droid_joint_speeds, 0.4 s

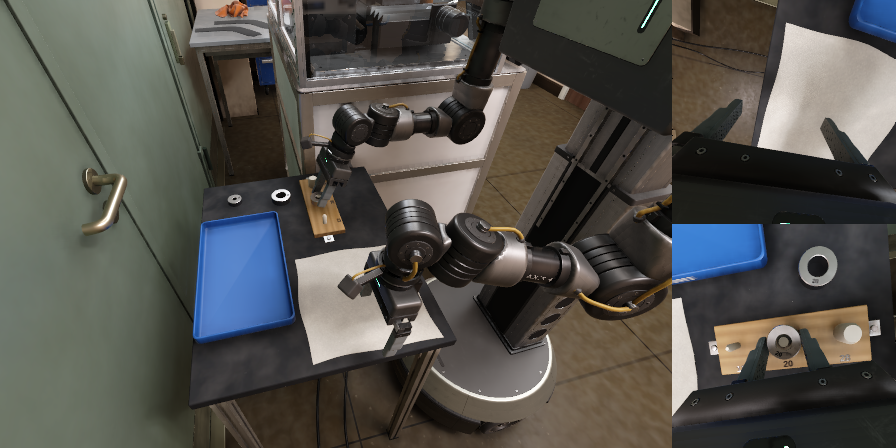R joints 0 2 -4 103 -8 -80 9, 494 -235 40, 40 2 -91, 6 -100 1, 44. L joints 9 -1 -16 101 -2 -102 19, 477 157 68, 15 0 -99, 0 -100 0, 110. Torso joints 802. Base. Camera 627 432 594, -19 -70 -69, -97 26 0

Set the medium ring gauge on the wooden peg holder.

[0.00, 0.02, -0.03, -0.06, 0.02, 0.07, 0.01, 0.47, 0.00, 0.00, 0.00, -0.01, 0.00, 0.00, 0.00, 0.00, 0.000, 0.000, 0.000, 0.000]
